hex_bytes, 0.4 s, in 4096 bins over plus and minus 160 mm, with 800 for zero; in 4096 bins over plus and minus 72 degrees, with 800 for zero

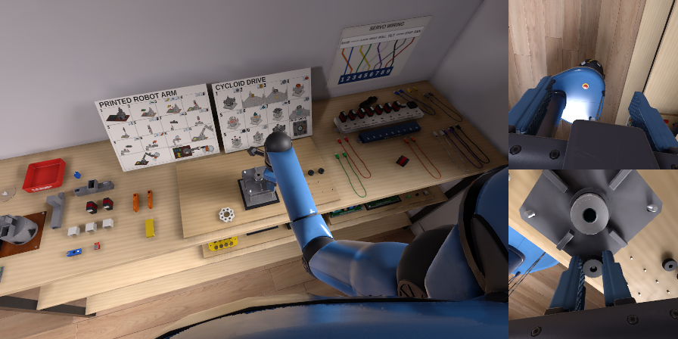R 66 777 446, 0 100 0, 38 0 93, 24. L -547 746 -140, -1 100 0, -18 0 98, 94. Base. Head -15 57. Camera 1758, 0 84 55, 100 0 0

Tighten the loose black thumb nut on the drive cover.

7FD7FB8027FA802BFA96F800800800800800800000800800800800800
